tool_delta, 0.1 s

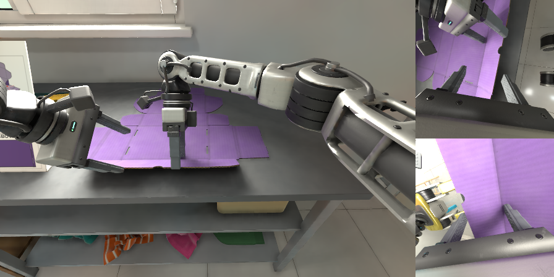R -71 319 310, 0 88 -48, -1 48 88, 79. L -185 259 278, 43 79 43, 1 47 -88, 76. Base. Head -9 40. Camera 354, 0 64 77, 100 0 0

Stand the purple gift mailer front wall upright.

R499505510503500500497 L499500516500500500500 B500500500
